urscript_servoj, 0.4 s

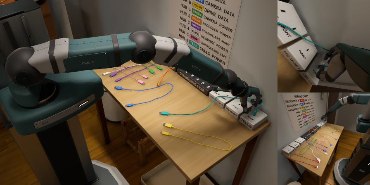R joints -64 82 46 6 -34, 417 706 59, 41 7 -91, 0 100 7, 13, tips 17 28 107, 17 67 108, 6 44 72. Torso joints 699. Base. Camera 781 -94 897, -61 41 -68, 59 80 -5
servoj([-1.1105, 1.4289, 0.7957, 0.0994, -0.5926])
rq_move(220)
set_thumb([0.017, 0.028, 0.107])
set_index([0.017, 0.067, 0.108])
set_middle([0.006, 0.044, 0.072])
set_torso([0.699])
set_base([0.000, 0.000, 0.0000])

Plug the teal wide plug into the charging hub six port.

servoj([-1.1007, 1.1924, 1.1199, 0.0077, -0.6148])
rq_move(216)
set_thumb([0.017, 0.026, 0.107])
set_index([0.017, 0.068, 0.108])
set_middle([0.006, 0.043, 0.074])
set_base([0.000, 0.000, -0.0002])
